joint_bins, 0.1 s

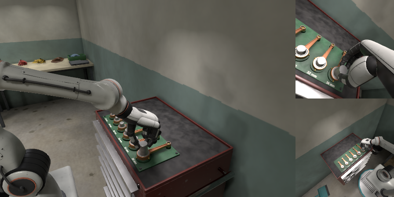R joints 12 -27 135 2 41 -31, 465 -38 85, 0 0 -100, 100 0 0, 26, tips 21 43 176, 34 90 178, 9 89 178, -14 61 80, -31 59 72. Torso joints 475. Base. Camera 192 -581 562, 44 80 -41, 87 -49 -1

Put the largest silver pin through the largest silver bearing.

128 128 129 129 127 128 20 128 128 128 128 128 128 128 128 128 128 128 128 128 128 128 128 128 128 128
